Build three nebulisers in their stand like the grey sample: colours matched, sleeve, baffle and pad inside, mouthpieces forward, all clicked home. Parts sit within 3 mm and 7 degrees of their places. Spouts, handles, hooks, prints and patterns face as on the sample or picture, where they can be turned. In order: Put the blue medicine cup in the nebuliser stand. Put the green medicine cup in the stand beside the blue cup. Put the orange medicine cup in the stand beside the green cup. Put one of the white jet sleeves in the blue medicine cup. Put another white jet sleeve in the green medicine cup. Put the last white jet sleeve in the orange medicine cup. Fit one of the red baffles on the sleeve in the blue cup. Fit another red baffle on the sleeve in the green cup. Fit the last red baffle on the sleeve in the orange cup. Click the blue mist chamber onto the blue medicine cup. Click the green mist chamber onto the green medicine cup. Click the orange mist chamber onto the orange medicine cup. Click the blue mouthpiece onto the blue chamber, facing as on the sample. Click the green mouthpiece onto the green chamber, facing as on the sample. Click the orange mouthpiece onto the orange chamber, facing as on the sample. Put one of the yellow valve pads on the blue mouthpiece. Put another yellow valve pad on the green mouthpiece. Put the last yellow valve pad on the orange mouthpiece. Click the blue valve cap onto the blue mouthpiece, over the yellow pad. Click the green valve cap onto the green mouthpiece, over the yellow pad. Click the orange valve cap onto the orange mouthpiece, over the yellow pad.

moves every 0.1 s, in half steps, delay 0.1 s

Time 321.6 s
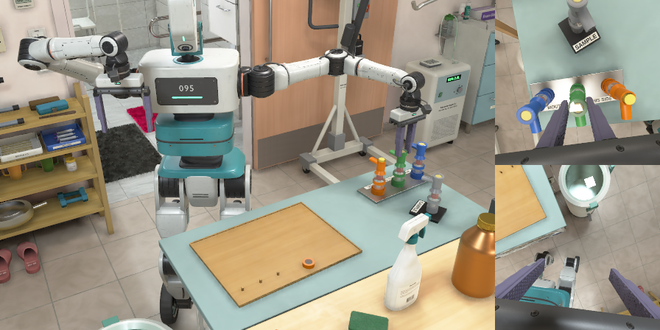C530 R409673609501600500400501504128e341619636 L638724657500600500414500449035e582656707

hold
L503520501
L503504501500500500511
L502500499
L500500500
L500500500500500500500
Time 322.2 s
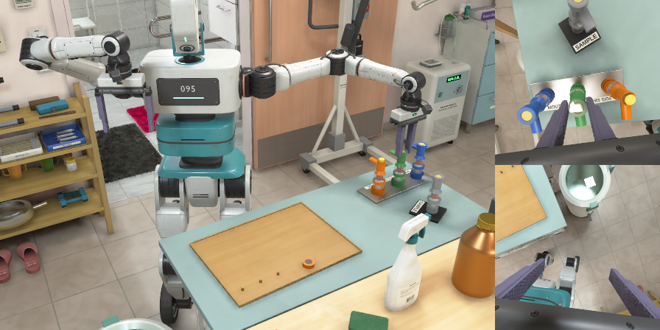C530 R410672609500600500400500504128e341619636 L638724657500600500414500449035e582656707

hold
hold
hold
hold
L500482500e500502500
L499462498e500500500
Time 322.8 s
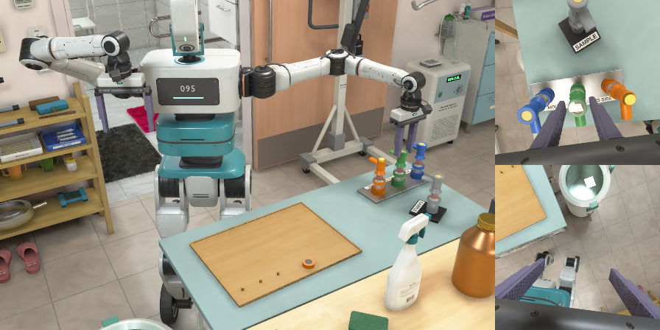C530 R410672609500600500400500504128e341619636 L638724657500600500414500449046e582655707

L487440487
L473432468500500500504
L453460447
L436496429
L432518422e511506479
